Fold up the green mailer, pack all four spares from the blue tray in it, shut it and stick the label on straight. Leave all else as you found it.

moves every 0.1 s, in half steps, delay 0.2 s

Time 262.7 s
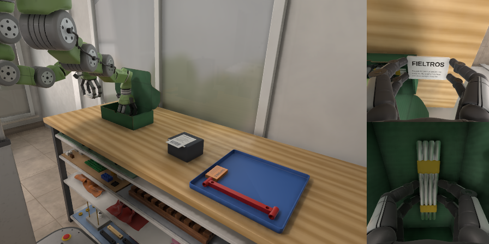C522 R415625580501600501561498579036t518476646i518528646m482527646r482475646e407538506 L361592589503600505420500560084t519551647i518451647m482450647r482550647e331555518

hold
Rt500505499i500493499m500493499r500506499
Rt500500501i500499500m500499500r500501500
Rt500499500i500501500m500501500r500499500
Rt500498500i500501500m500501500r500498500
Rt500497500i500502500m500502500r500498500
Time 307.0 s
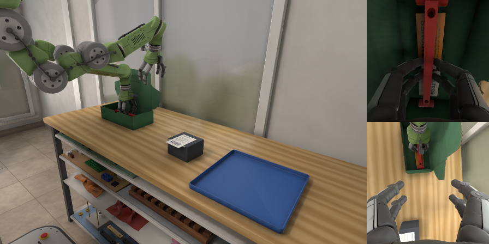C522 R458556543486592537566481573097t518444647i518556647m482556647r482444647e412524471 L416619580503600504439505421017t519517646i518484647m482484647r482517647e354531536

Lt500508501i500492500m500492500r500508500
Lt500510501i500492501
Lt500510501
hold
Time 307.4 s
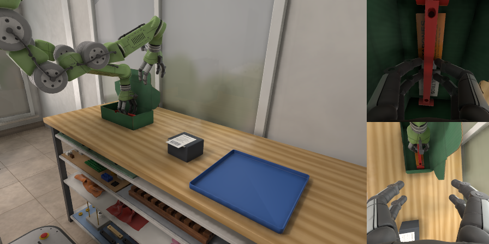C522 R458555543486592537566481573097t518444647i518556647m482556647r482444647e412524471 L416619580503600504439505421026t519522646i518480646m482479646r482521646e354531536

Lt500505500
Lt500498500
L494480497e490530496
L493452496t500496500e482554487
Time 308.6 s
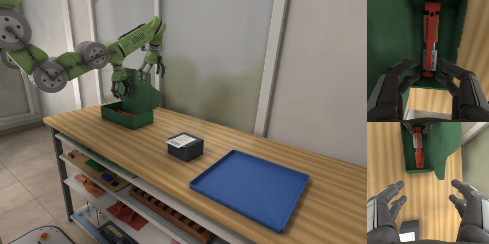C522 R458556543486592537566481573097t518444647i518556647m482556647r482444647e412523471 L407591586511599503439509421034t519525646i518476647m482475647r482525647e343546535

L425432547496500484500
L425432547496500484500
L426432548496498484500
L428434547494498486500
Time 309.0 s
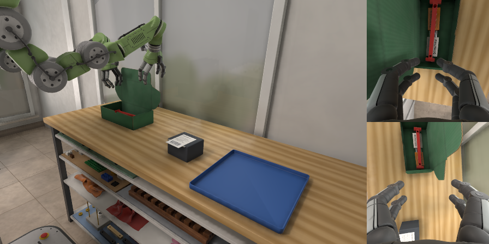C522 R458555543486592537566481573097t518444647i518556647m482556647r482444647e412523471 L390575598524597500441514420034t519525646i518476647m482475647r482525647e330545543

L428434547494500486500
L428436547496500484500
L431438544496498484500
L455458525
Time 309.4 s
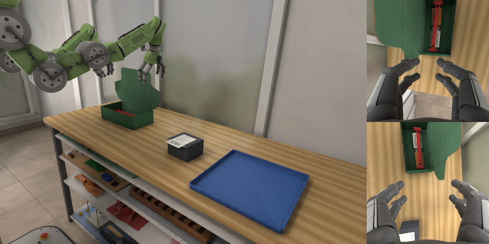C522 R458555543486592537566481573097t518444647i518556647m482556647r482444647e412523471 L378563607533594497444517419034t519525646i518476647m482475647r482525647e323540548

L480480508500500497500
Le496482493
Le497484492
L500500494500500500500
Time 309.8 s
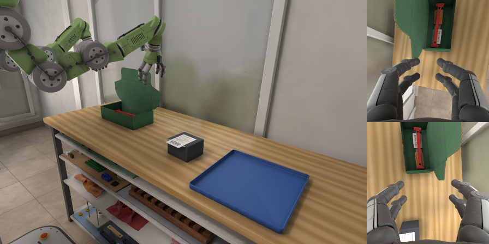C522 R457555543486592537566481573097t518444647i518556647m482556647r482444647e412523471 L370555612539592496445520419034t519525646i518476647m482475647r482525647e317534553

hold
R497498500t500502500i500498500m500499500r500501500 L499500499t500502500i500497500m500497500r500502500
R500504511t500507500i500492500m500494500r500507500 L508504506t500503500i500496500r500503500
R504510524t500511500i500488500m500489500r500511500 L520510511
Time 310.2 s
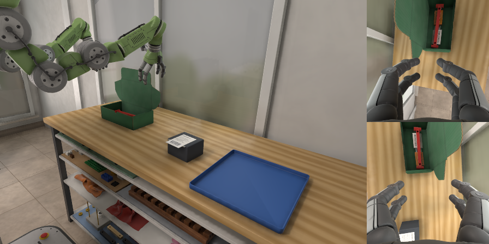C522 R458555543486592537566481573096t518444647i518556647m482555647r482444647e412523471 L371556612539592496445520419034t519525646i518475647m482475647r482525647e316533552

R508514531t500510500i500488500m500489500r500511500 L524514516
R507514533t500507500i500488500m500489500r500511500 L527514516
R506514531t500504500i500488500m500489500r500511500 L527512516
R504512530t500504500i500488500m500489500r500511500 L525512514
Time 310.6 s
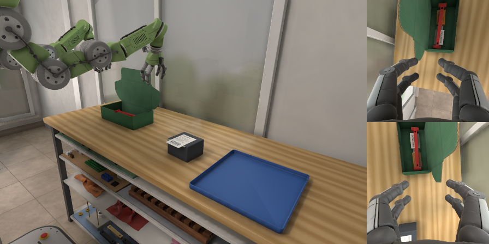C522 R459558549486592537565481573073t518455647i518544647m482545647r482455647e413523474 L375558615539592495445519419040t519528646i518472647m482473647r482528647e319532554

R504512530t500506500i500489500m500488500r500512500 L524512513
R506512531t500509500i500495500m500495500r500505500 L524512513
R506514531t500512500i500496500m500494500r500506500 L525512514
R506512531t500503499i500494499m500494498r500506498 L524512516
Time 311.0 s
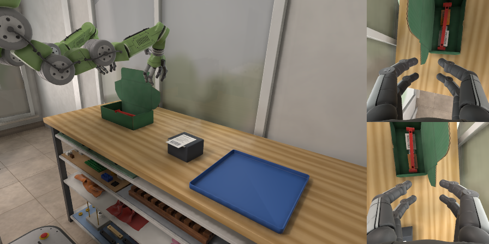C522 R461562557486592536565481573051t518463647i518530647m482531647r482468647e416521480 L381562619539592495445519419040t519528646i518472647m482472647r482528647e323530557

R503508520t500510498i500482496m500480495r500520495 L514508509
Rt500501500i500499500m500499500r500501500 L504500501501498499500
Rt500510498i500492498m500492498r500508498 L497498494
Rt500499501i500509502m500509502r500491502
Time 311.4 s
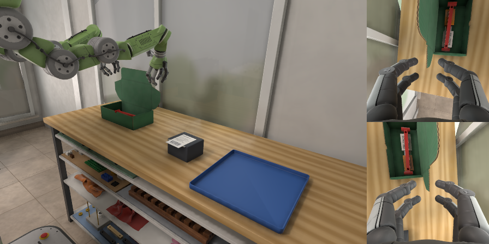C522 R462564562486592536565481573032t518472646i518520645m482520644r482480644e418520483 L385564622539592495445519419040t519528646i518472647m482472647r482528647e325527559

hold
hold
Rt500499500
R500500497
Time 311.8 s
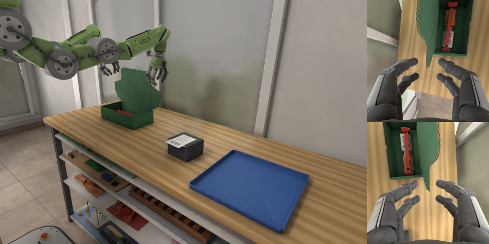C522 R462563561486592537565480573038t518472647i518526646m482526646r482474646e417520483 L385564621539592496446520418040t519528646i518472647m482472647r482528647e325528558

hold
hold
hold
R497520506 L511518497
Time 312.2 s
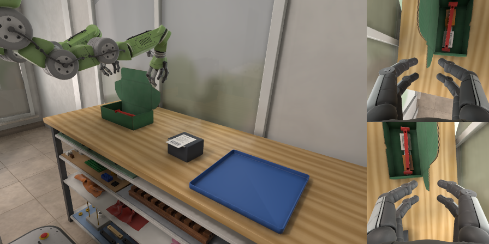C522 R462564562486592537566481573040t518472646i518528647m482528646r482472646e418520483 L385564621539592496446520418040t519528646i518472647m482472647r482528647e325528558

R499542516 L524538499499500501500
R497546517 L524546499
R497538514500500500500 L517540497
R493536510 L513536493
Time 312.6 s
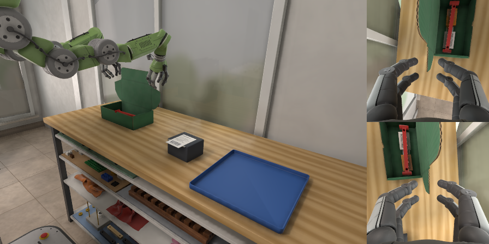C522 R462569564486592537566481573040t518472646i518528647m482528646r482472646e418521484 L388569622539592495445519418040t519528646i518472647m482472647r482528647e326528559

R490532510e500516511 L511532492e506504500
R489532508e499514513 L510532493e507504499
R490530510 L511530494
R494520506 L507518496
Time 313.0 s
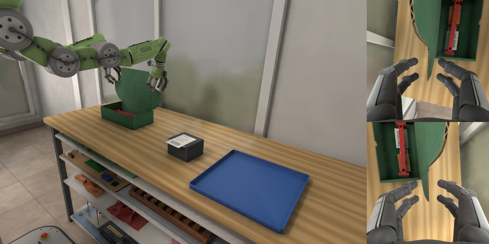C522 R461577567486592537565481573040t518472646i518528647m482528646r482472646e418524486 L392577621539592495445518418040t519528646i518472647m482472647r482528647e328529558

hold
hold
hold
L497498494
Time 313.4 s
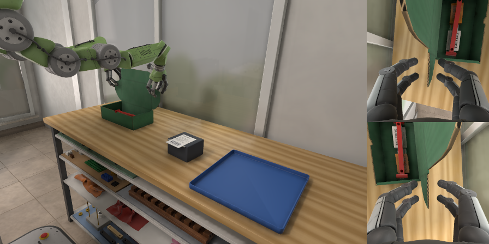C522 R461581568486592537566481573040t518472646i518528647m482528646r482472646e417526487 L393581621539592495445519418040t519528646i518472647m482472647r482528647e329530558

hold
R496498496
R496496496
hold
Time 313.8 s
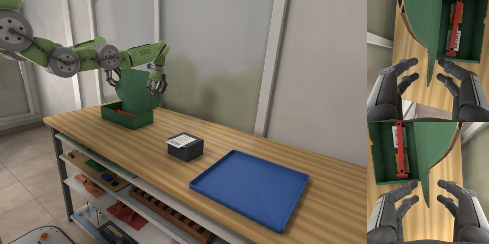C522 R461581568486592537566481573040t518472646i518528647m482528646r482472646e417526487 L393581621539592495445519418040t519528646i518472647m482472647r482528647e329530558

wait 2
Rt500505500i500495500m500495500r500505500 Lt500495500i500505500m500505500r500495500
hold
Rt500505500i500495500m500495500r500505500 Lt500495500i500505500m500505500r500495500
Rt500505500i500495500m500495500r500505500 Lt500495500i500505500m500505500r500495500
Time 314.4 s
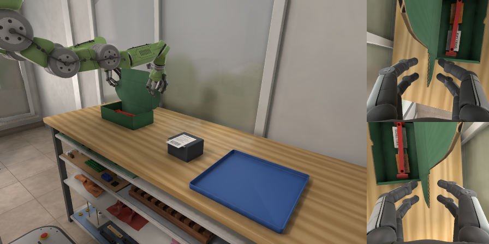C522 R461581568486592537566481573038t518473646i518527647m482527646r482473646e417526487 L393581621539592495445519418038t519527646i518473647m482473647r482527647e329530558

Rt500504500i500495500m500495500r500505500 Lt500495500i500505500m500505500r500495500
Rt500504500i500495500m500495500r500505500 Lt500495500i500505500m500505500r500495500
Rt500504500i500495500m500495500r500505500 Lt500495500i500505500m500505500r500495500
Rt500504500i500495500m500495500r500505500 Lt500495500i500505500m500505500r500495500
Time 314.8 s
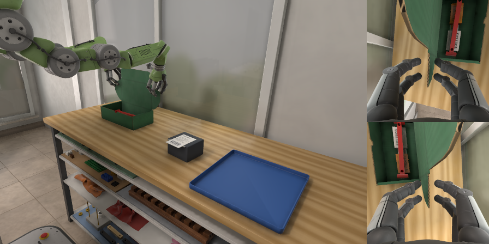C522 R461581568486592537566481573023t518481646i518520647m482520646r482480646e417526487 L393581621539592495445519418023t519519646i518480647m482480647r482520647e329530558

Rt500504500i500495500m500495500r500505500 Lt500495500i500505500m500505500r500495500
Rt500504500i500495500m500495500r500505500 Lt500495500i500505500m500505500r500495500
Rt500504500i500495500m500495500r500505500 Lt500495500i500505500m500505500r500495500
Rt500504500i500495500m500495500r500505500 Lt500501500i500505500m500505500r500495500
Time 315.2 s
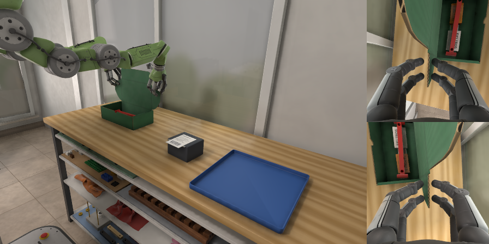C522 R461581568486592537566481573013t518486646i518514647m482514647r482486647e417526487 L393581621539592495445519418012t519513647i518486647m482486647r482514647e329530558

Rt500504500i500495500m500495500r500505500 Li500506500m500506500r500495500
Rt500504500i500494500m500495500r500505500 Li500506500m500506500r500494500
Rt500504500m500495500r500503500 Lt500499499i500501499m500501499r500498499
Rt500501500i500498499m500499499r500502499 Lt500494498i500506496m500507496r500492496
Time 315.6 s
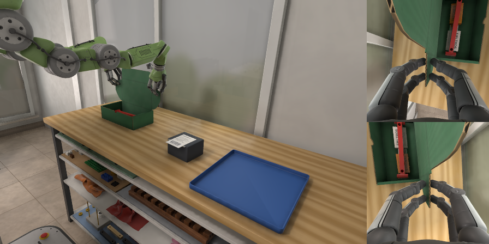C522 R461581568486592537566481573003t518490646i518509647m482509647r482490647e417526487 L393581621539592495445519418006t519512647i518491647m482491647r482510647e329530558

Rt500506497i500489495m500490495r500511495 Lt500488495i500514492m500515491r500484491
Rt500512494i500481490m500481490r500520490 Lt500484493i500522488m500523487r500476487
Rt500516491i500475485m500475486r500525486 Li500522488m500523487r500476487
hold
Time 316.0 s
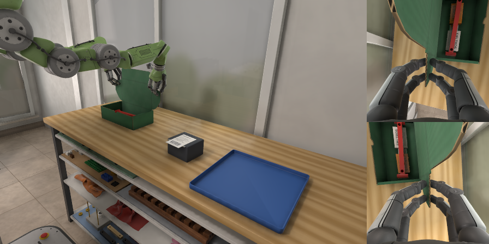C522 R461581568486592537566481573000t518492646i518507647m482507646r482492647e417526487 L393581621539592495445519418000t519509645i518494645m482493646r482508646e329530558

Ri500476486m500477487 Lm500523487
hold
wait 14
L494494494
hold
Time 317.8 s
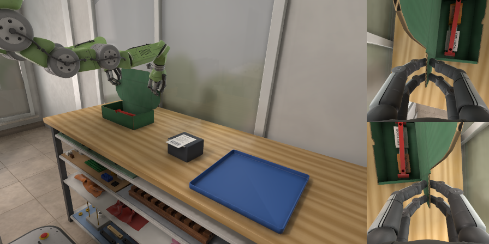C522 R460581568486592537566481573000t518493646i518506646m482506646r482493646e417526487 L393581621539592495445519418000t519508645i518494645m482494646r482507646e329530558

hold
hold
R492498489500516500500 L493498487501484499500
R484498484501532501500 L490498482500468497500
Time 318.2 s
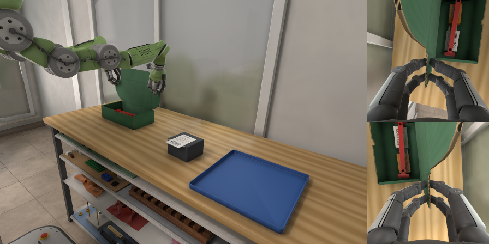C522 R460581568486592537565481573000t518493646i518506646m482506646r482493646e417526487 L393581621539592495445519418000t519508645i518494645m482494646r482507646e329531558

R482500482503538500500 L487500476500462497500
R482498484503540500500e469542480 L489496477500462497500
R482500484501540501500e473540484 L492498477499462499500
R482500487503538503500e473532484 L493498479499462499500e494536472
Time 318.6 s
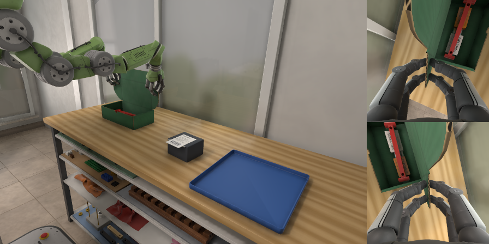C522 R458581566494592540580480557000t518493646i518506646m482507646r482493646e412532483 L391581618540592504464520409000t519508645i518495645m482493646r482507646e326540552

R482504490503538503500 L494502480499462496500e494540472
R482502490506538503500 L496502479499462493500
R479500490506538503500 L497500477499460493500
R479502490507538504500 L497502477499462493500r500478488
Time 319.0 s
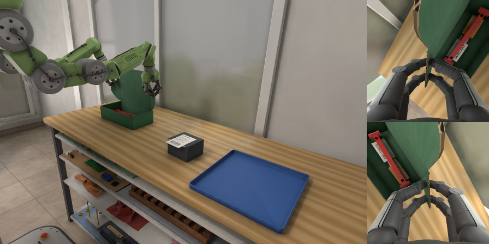C522 R455581563506591542594481529000t518493646i518506646m482507646r482493646e404542478 L390581614539591516495519402000t519508645i518495645m482493646r482507646e324551544

R480502491507538504500 L499502476499462493500
R479502493507538504500i500477487m500476486r500522488 L500502477497462492500
R479502496510538504500 L501502479497462489500
R479504496510538504500 L501502479497464489500
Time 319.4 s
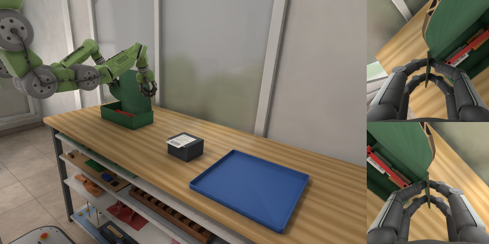C522 R452581562514589543598482504000t518493646i518506646m482507646r482493646e399545475 L389581611538589525520518404000t519508645i518495645m482493646r482507646e323555539

R479506496511536506500 L503504477499464487500
R479506496511536506500 L503504477499464487500
R477504497513536504500 L504504479499464487500
R479504499513536504500 L504504479499464487500
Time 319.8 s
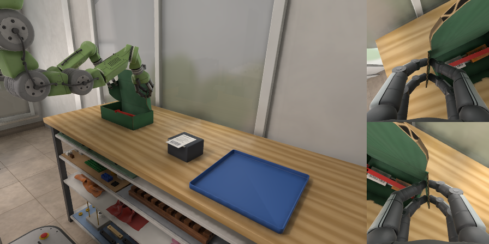C522 R448582561525586544595487473000t518493646i518506646m482506646r482493646e392550471 L389582607537586535550513414000t519508645i518495645m482494646r482507646e321561531

R479506499516534504500 L504504479499464484500
R479508499517534506500 L504506479500466480500
R479508499520534506500 L504506479500466480500
R479510499521532504500 L504508479503468480500
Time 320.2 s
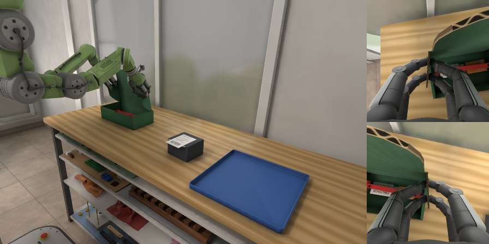C522 R445583560532583545587493451000t518493646i518506646m482506646r482493646e388553468 L389583604535584542569507428000t519508645i518495645m482494645r482507646e320564526

R477516491524524496500 L499514476510476479500t500486493m500522488
R477524483528514489500 L493522473518486476500
R477530477530504482500 L486528472527496476500
R480532475528496475500m500478488 L482532473533504479500
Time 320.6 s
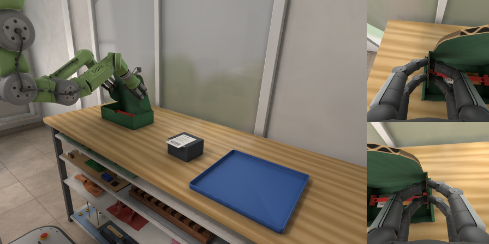C522 R441585559542576550575502434000t518493646i518506646m482506645r482493646e383558463 L389585600538576553583498444000t519508645i518495645m482494645r482507646e317569519

R484534476526488472500 L482532479534512483500
R487532479521484473500 L483530483533516487500
R493520487513488482500 L489520489521512493500
R497510494
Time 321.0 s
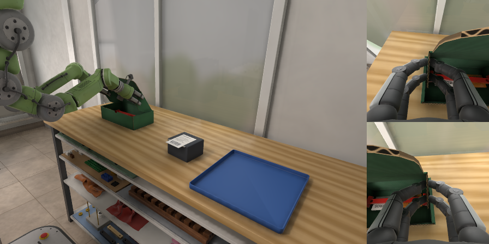C522 R438591554551555566578501438000t518493646i518506646m482506645r482493646e373570444 L385591595551555566579499439000t519508645i518494645m482494645r482507646e301581503

L501502499503502500500
hold
R497502500t500512494i500482491m500483492r500518491
R497500500499498499500t500504498i500494497m500494497r500506497 L501500499500502503500
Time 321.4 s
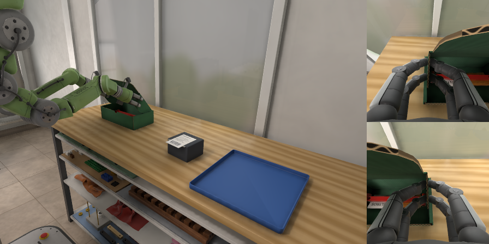C522 R438592553552552568580499439000t518493646i518506646m482506645r482493646e372571442 L384592595553552567578501438000t519508645i518494645m482494645r482507646e299582501

R500498500496496499500t500499500i500501500m500501500r500499500 L501496499499504504500
R500496500494496500500t500499500i500501500r500499500 L501496499500504506500
R500496497493496501500t500498500i500501500m500501500r500499500 L500496500500504506500
R496488490483498508500t500497500i500501500m500501500r500498500
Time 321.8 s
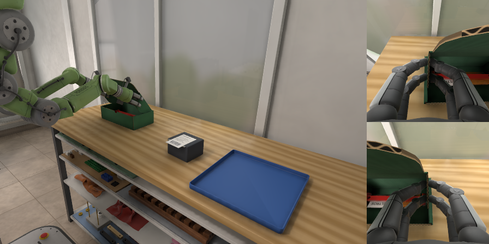C522 R438592553551553568580498441001t518492646i518508647m482508646r482491646e372571442 L384592595553553566578502437000t519508645i518494645m482494645r482507646e299582501

R490480482475500517500t500494500i500506499m500505500r500494500
R487472479472500520500t500489500i500512499m500512500r500488500 L499500499500502500500
R489472477470500521500t500487501i500515500m500515500r500486500 Lm500521489r500478488
R489472477469500523500
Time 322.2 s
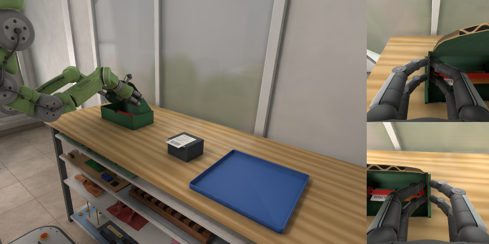C522 R436589550545568559581497442013t518485646i518514646m482513646r482486646e374566447 L384592595553555565576503436000t519508645i518494645m482494645r482507646e300582502

R494474475469498520500
R524482470480486511500
R555492465493472504500
R568496463499464501500e538502499 Le500498500
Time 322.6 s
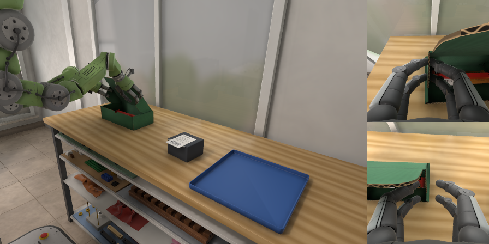C522 R435585546534582546583497444033t518476647i518525647m482524646r482476647e378560452 L384592595553555565576503435000t519508645i518495645m482495645r482508646e300582502

R565492469500462500500
R552488479500462500500
R540482489500462500500
R530476496501462499500
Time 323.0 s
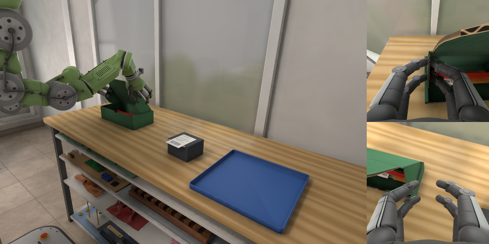C522 R449584539519583553595497470034t518475647i518525647m482525646r482475647e387558453 L384592595553555565576503435000t519508645i518494645m482495645r482508646e299581502

R521476496503462497500 Lt500486492m500520490r500477487
R503476494508464494500
R483474491513466490500
R470472490514468489500
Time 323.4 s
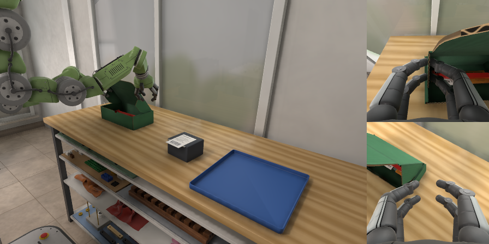C522 R453579538507582557600496494034t518475647i518525647m482525646r482475647e394554455 L384592595553555565576503435000t519508645i518494645m482494645r482508646e299581502

R463472491517468489500
R465472493518468490500
R466474491518468490500
R465474493517470489500
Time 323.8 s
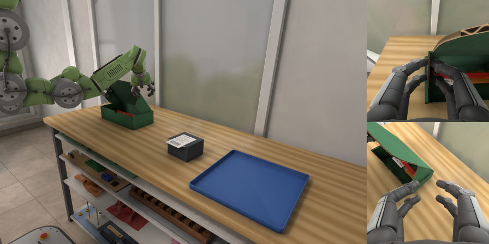C522 R446573537497573568597486520034t518475647i518525647m482525646r482475647e392556450 L384592595553555565576503435000t519508645i518494645m482494645r482508646e299581502

R462476493517470489500
R460474503518468490500
R459476515518468490500
R455478528517468489500
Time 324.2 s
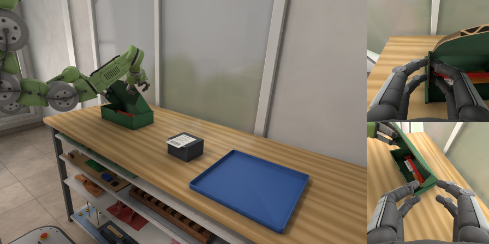C522 R439568536489566574590475536034t518475647i518525647m482525646r482475647e390557448 L384592595553555565576503435000t519508645i518494645m482494645r482508646e299581502

R452480540517468489500
R450480544518468490500
R449480545518468490500
R449480545517468489500
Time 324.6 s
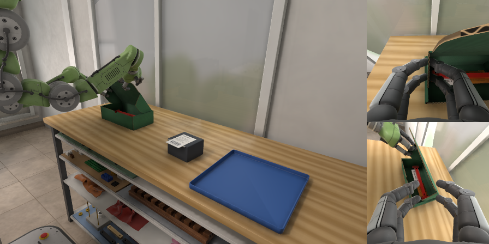C522 R428563544474557578575461553034t518475647i518525647m482525646r482475647e390558450 L384592595553555565576503435000t519508645i518494645m482494645r482508646e300581502

R449478545517468489500
R450480544518468490500
R453480541518470490500
R470488524511482494500
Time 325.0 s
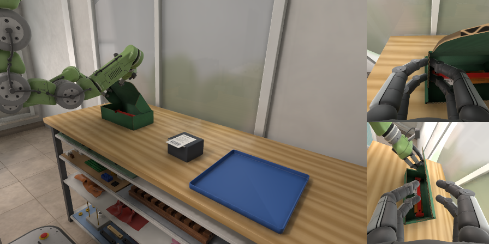C522 R419559553462551577560450562034t518475647i518525647m482525646r482475647e392557454 L384592595553555565576503435000t519508645i518494645m482494645r482508646e300581502

R487494507
hold
hold
hold
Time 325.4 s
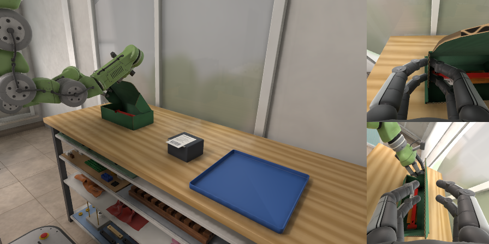C522 R414557558455547576551444565034t518475647i518525647m482525646r482475647e393557458 L384592595553555565576503435000t519508645i518494645m482494645r482508646e299581502

hold
R500500500
R501500501
hold
Li500522487m500519490
hold
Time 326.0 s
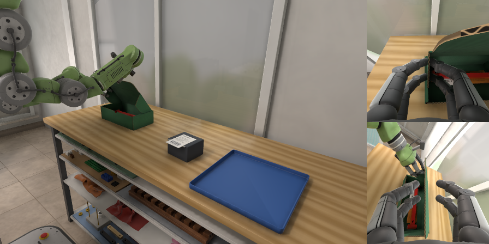C522 R414557558455547576551444565034t518475647i518525647m482525646r482475647e393557458 L384592595553555565576503435000t519508645i518494645m482494645r482508646e299581502

hold
R489510503504498496500t500505500i500495500m500496501r500505500
R477520508506498494500
R473522518504498496500m500496500r500504500
R476520530t500505498i500494498m500494498r500506498
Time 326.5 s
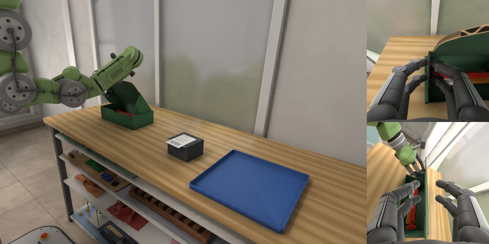C522 R412559559456547577549441564027t518479647i518522647m482522647r482478647e391558458 L384592595553555565576503435000t519508645i518494645m482494645r482508646e299581502

R477520534t500500499i500499500m500499500r500501500
R476522535t500499500
R477520534r500498501
R477520534
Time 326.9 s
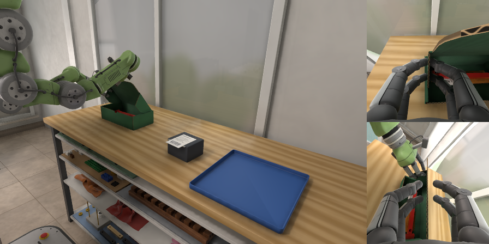C522 R408564565456547577548441564022t518481646i518519646m482519646r482482646e390559460 L384592595553555565576503435000t519508645i518495645m482494645r482508646e300581502

R477520534
R480520531
R486510520
hold
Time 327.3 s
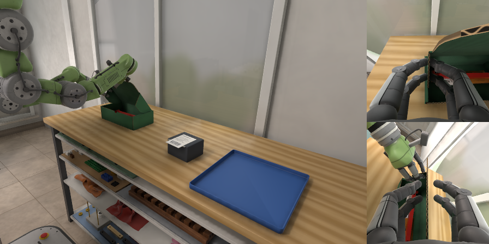C522 R403569574455546577548441564024t518480646i518519647m482520647r482480646e389560464 L384592595553555565576503435000t519508645i518495645m482494645r482508646e299581502

hold
hold
hold
Rt500502500i500497500m500496500r500503500 Lt500489494i500517491m500514494r500482491
Rt500505500i500495500m500494500r500505500 Lt500496498i500506497m500505498r500494497
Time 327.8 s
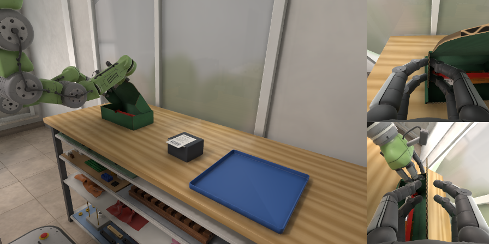C522 R403569575456546577549440564024t518480646i518519647m482520647r482480647e389560464 L384592595553555565576503435000t519508645i518495645m482494645r482508646e299581502

Ri500495500 Lt500501500i500499500m500499500r500501500
Rt500505500i500495500m500494500r500505500 Lt500501500i500499500m500499500r500501500
Rt500505500i500495500m500494500r500505500 Lt500501500i500498500m500498500r500501500
Rt500505500i500495500m500494500r500505500 Lt500502500i500498500m500498500r500502500
Rt500505500i500495500m500494500r500505500 Lt500506500i500493500m500492500r500507500
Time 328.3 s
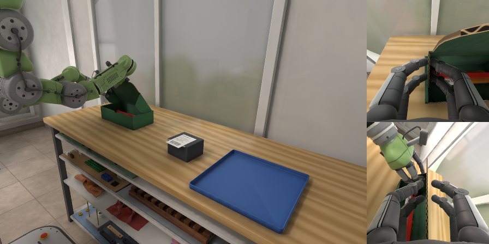C522 R403569575456546577548440564013t518485646i518514647m482514647r482485647e389560464 L384592595553555565576503435001t519510645i518493646m482493646r482510647e299581502

Rt500505500i500500499m500499499r500505500 Lt500512501i500487501m500487501r500512500
Rt500505500i500501500m500500499r500505500 L500496497i500487501m500487501r500511500
Rt500502500i500499500m500497499r500503500
Rt500506497i500487495m500486495r500510495
